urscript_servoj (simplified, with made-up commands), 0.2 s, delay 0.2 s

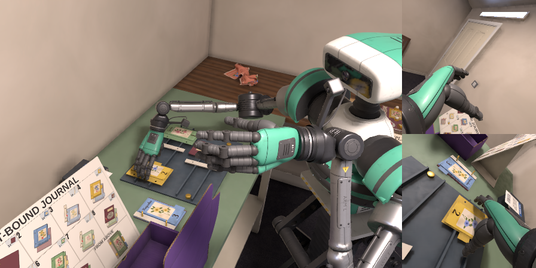R joints 27 53 -12 72 80 -76 -62, 489 -443 42, -7 -10 -99, 61 78 -12, 96, tips -2 -10 121, 21 130 107, 4 130 108, -12 131 105, -30 123 86. L joints 59 30 -7 131 24 -84 99, 500 179 610, 73 -67 -11, -68 -70 -22, 96, tips 15 12 123, 21 -106 124, 4 -106 125, -13 -107 122, -28 -104 102. Torso joints 292. Base. Camera 708 705 979, -27 -79 -56, -96 28 6
right: servoj([0.4676, 0.9223, -0.2161, 1.2534, 1.3894, -1.3351, -1.0848])
right: rq_move(0)
right: set_thumb([-0.002, -0.010, 0.121])
right: set_index([0.021, 0.130, 0.107])
right: set_middle([0.004, 0.130, 0.108])
right: set_ring([-0.012, 0.131, 0.105])
right: set_little([-0.030, 0.123, 0.086])
left: servoj([1.0286, 0.5165, -0.1161, 2.2852, 0.4259, -1.4726, 1.7339])
left: rq_move(0)
left: set_thumb([0.015, 0.012, 0.123])
left: set_index([0.021, -0.106, 0.124])
left: set_middle([0.004, -0.106, 0.125])
left: set_ring([-0.013, -0.107, 0.122])
left: set_little([-0.028, -0.104, 0.102])
set_torso([0.292])
set_base([0.000, 0.000, 0.0000])

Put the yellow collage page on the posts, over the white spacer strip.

right: servoj([0.4602, 0.8989, -0.2250, 1.2170, 1.3788, -1.3055, -1.1175])
right: set_index([0.021, 0.129, 0.108])
right: set_middle([0.004, 0.130, 0.109])
right: set_little([-0.030, 0.124, 0.085])
